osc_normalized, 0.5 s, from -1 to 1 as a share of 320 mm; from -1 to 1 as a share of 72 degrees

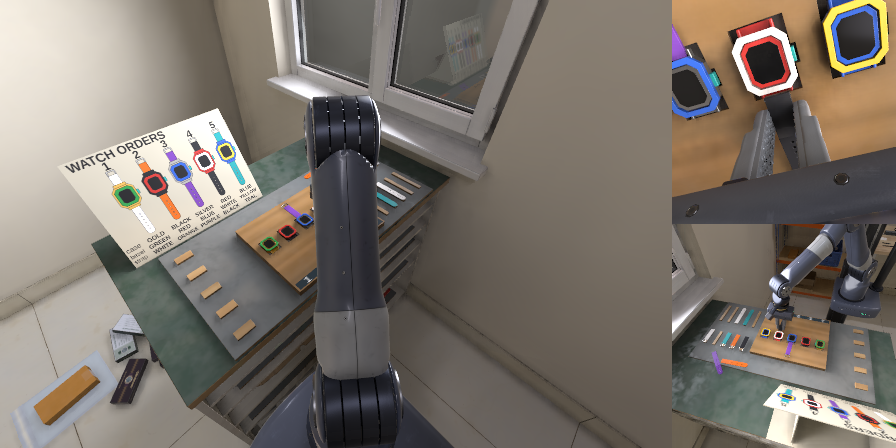R 475 -331 914, 0 1 -100, 3 -100 -1, 19. Base. Head -43 46. Camera -1 97 1530, 50 -48 -72, -69 -73 0

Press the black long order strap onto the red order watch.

[-0.001, 0.001, -0.030, -0.005, -0.004, 0.007, 0.80, 0.000, 0.000, 0.000, 0.000, 0.000]
